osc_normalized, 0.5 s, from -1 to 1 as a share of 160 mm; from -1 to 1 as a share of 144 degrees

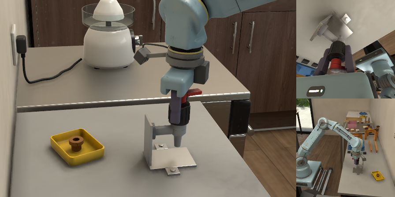R 576 -21 103, 0 0 -100, -52 -85 0, 37. Camera 820 789 495, -20 -89 -41, -98 20 3

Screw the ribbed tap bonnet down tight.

[0.000, 0.001, 0.000, 0.000, 0.000, -0.001, -0.38]
